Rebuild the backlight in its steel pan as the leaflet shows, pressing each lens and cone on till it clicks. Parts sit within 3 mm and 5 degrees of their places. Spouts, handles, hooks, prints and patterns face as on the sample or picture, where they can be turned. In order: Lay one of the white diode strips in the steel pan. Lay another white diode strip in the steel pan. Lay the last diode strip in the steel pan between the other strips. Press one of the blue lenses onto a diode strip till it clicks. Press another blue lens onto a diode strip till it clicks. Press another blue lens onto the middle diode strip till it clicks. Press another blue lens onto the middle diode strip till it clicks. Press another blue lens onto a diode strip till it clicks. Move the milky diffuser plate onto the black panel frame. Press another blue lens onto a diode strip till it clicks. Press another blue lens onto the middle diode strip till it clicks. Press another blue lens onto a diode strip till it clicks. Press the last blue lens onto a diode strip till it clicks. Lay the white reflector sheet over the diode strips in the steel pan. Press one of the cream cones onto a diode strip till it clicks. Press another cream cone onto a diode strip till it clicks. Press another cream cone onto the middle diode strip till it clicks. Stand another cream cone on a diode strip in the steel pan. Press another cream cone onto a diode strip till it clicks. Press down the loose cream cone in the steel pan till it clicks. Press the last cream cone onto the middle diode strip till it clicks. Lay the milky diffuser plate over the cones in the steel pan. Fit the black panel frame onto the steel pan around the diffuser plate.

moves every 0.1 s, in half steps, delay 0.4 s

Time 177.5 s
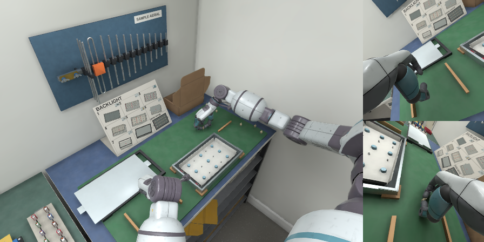C541 R536732501500600500406500465001t524542633i527573636m508554593e641679439 L472710370500600500571500430016t524467633i526416635m508445593e491696243

R500452475t500507498m500500496
R500448451500498500500i501493497m500500496
R500464424500496500500m500500496
R501486403498494500500
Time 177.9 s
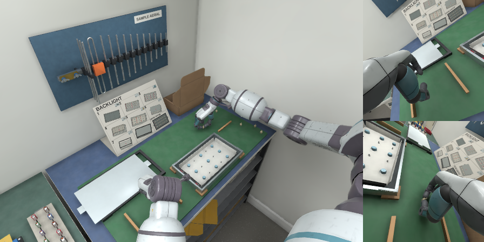C541 R536730501500600500406500465000t525544632i527572635m509554588e642678440 L472710370500600500571500430016t524467633i526416635m508445593e491696243

R500500393498494500500t501507497i502492496m500500497
R500500393498494500500
R501502395498494500500m500501498
R500504399498494501500
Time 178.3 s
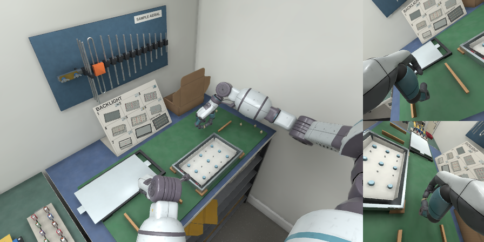C541 R536721488500600501407500464000t524544632i527572635m509554583e648679439 L472710370500600500571500430016t524467633i526416635m508445593e491696243

R499510411498494501500m500502498
R499518428
R500528459498498500500
R499532485
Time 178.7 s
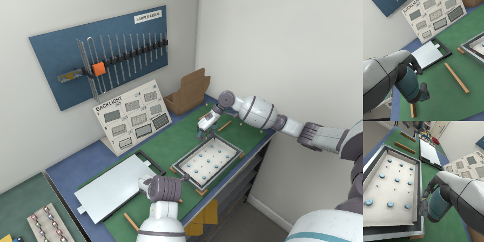C541 R536721465500600501409501460000t524545632i528572635m509555580e657684434 L472710370500600500571500430016t524467633i526416635m508445593e491696243

R500520500
R500506502
hold
hold
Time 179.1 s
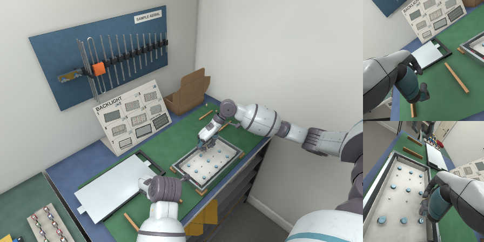C541 R537725453500600501409500457000t524544632i528572635m509556578e662687429 L473710369500600500571500430016t524467633i526416635m508445593e491696243

R498508501
R497516505
R497520505
R499516504
R502512500
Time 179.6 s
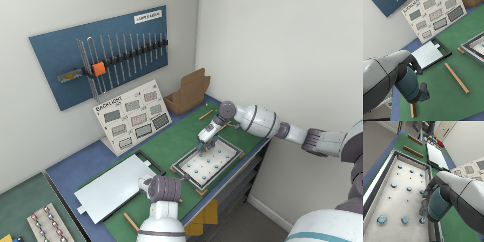C541 R536727453500600500410500457000t524544632i528572635m509556578e662688429 L472710370500600500571500430016t524467633i526416635m508445593e491696243

hold
hold
hold
R498504500t502508497i501491496
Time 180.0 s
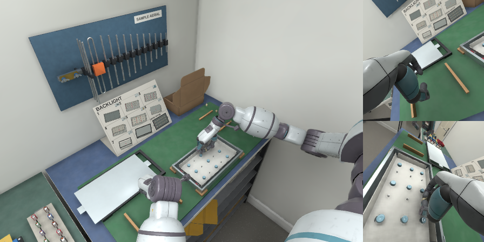C541 R536729454500600500410500457000t525545632i528572635m509556578e661689428 L473710370500600500571500430016t524467633i526416635m508445593e491696243

R498508500t503513494i502486493m500499501
R500512500t503517492i503483491
R500520500t503520490i503481489
R500526498
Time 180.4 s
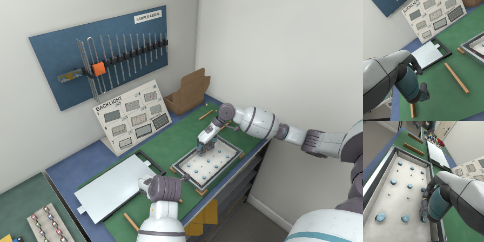C541 R536731454500600500410500457000t524544632i528571635m509556578e661689428 L472710370500600500571500430016t524467633i526416635m508445593e491696243

R500532498t502519491
hold
hold
hold
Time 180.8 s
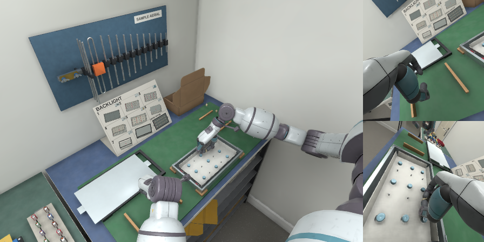C541 R536731454500600500410500457000t525544632i527571635m509555579e661689428 L473710369500600500571500430016t524467633i526416635m508445593e491696243

hold
R500532498
R500536498
hold
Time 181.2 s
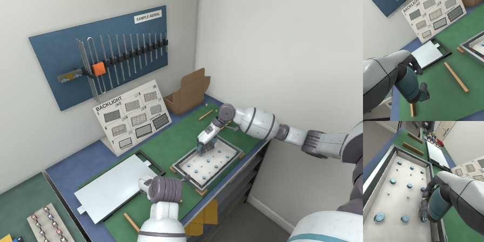C541 R536731454499600500409499458000t525544632i528571634m509555579e661689428 L473710369500600500571500430016t524467633i526416635m508445593e491696242

hold
R501520496
R501508496t501515494i501486493
R501502496t500505498i500495498
R500500498t501500500i501500500
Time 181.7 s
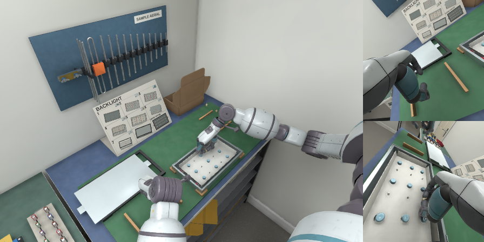C541 R536732454499600500409498458000t525544632i528571634m509555579e661690427 L473710369500600500571500430016t524467633i526416635m508445593e491696242

R500500500t501499500
R500500500t501499499i501501499
Rt500499499i500501499
Rt500499499i500502499
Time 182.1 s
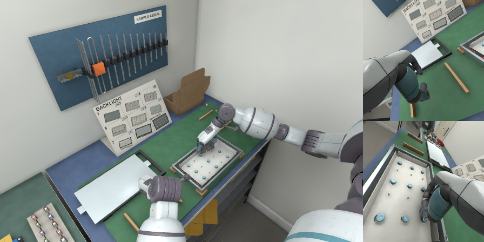C541 R536731454500600500409500458000t524544632i527571635m509555579e661690428 L472710370500600500571500430016t524467633i526416635m508445593e490696243

Rt500499500
hold
Rt500499501i500502501m500499506
Rt500500501i499502501m500498509
R500504498i499502501m500499509
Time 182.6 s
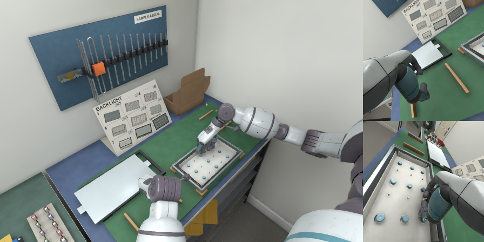C541 R536731454500600500410500457003t525541631i528573634m509555579e661689428 L472710370500600500571500430016t524467633i526416635m508445593e490696243

Rm500500507
R500504500t499500501m500501505
hold
hold
R500484500t500498500i499502500
